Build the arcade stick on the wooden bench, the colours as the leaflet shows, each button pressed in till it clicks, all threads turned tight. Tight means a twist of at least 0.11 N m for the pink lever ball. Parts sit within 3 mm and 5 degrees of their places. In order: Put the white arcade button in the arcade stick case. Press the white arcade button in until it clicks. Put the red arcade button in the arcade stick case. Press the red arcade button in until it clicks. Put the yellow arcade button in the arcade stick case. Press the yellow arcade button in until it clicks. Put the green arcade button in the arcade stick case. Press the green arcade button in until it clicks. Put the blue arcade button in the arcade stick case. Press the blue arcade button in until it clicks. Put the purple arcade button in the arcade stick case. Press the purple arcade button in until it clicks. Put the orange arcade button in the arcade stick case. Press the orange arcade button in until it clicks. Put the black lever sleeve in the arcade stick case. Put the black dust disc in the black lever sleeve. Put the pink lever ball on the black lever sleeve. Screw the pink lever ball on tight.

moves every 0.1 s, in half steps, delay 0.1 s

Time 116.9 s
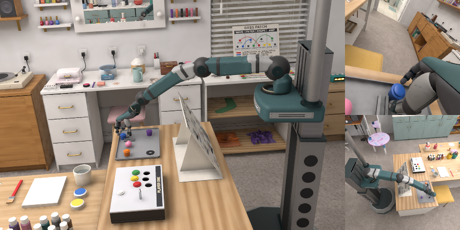C524 R422715681493598484410500543028t515517624i515577625m507543574e529622663

R500500500
hold
Rt500511500i500488500
hold
Rt500501500i501497500
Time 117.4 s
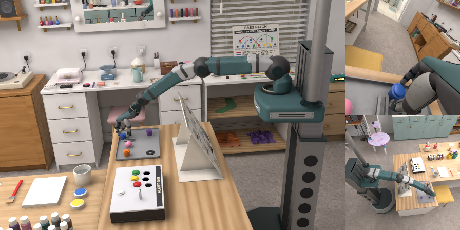C524 R422715681493598484410500543020t515522624i514571626m507543574e529622663

Rt500504499i501496499m500500499
Rt501507498i502493498m500500497
hold
Rt501508499i501493499m500500497
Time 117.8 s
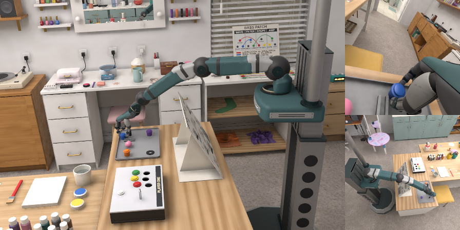C524 R422715681493598484410500543017t515524624i516569625m507543572e529622663

Rm500500497
R500494500m500500497
R500482500i500492498m500500497
R500468500
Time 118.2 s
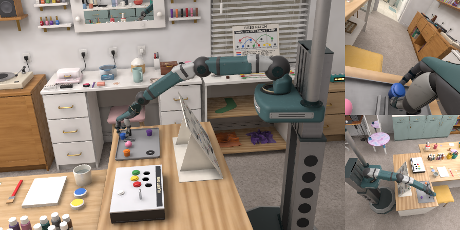C524 R422714681493598484410500543017t515525624i516569626m507544569e529621663

R500456500m500500497
R500454500
R500460500m500500497
R500472500
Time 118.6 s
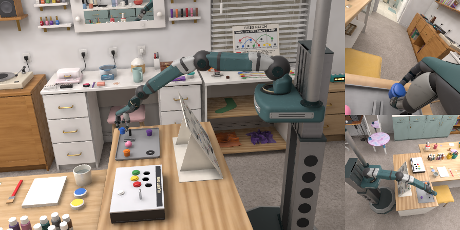C524 R422706681492598484410500543017t515524625i515568625m507544566e530614663

hold
Rm500501498
hold
hold
R511496468500496500500
